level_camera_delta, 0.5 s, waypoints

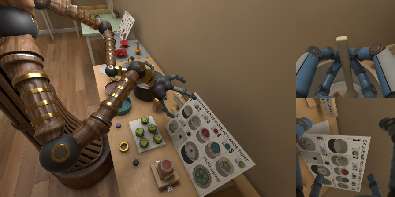R 177 547 589, 76 64 8, 56 -59 -58, 187, tips 0 -104 179, 103 0 179, 0 103 179, -103 0 179. L 51 586 889, 100 5 8, 10 -62 -78, 22, tips 0 21 175, 19 -8 173, 3 -20 175, -18 7 174. Base. Camera 804, 2 69 73, 100 -3 0

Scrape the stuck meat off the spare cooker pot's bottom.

R500500500500500500501t500500501i500500500m500500500r500500500 L381501501500499500485t503481487i482524488m481522484r518477488 B500500500
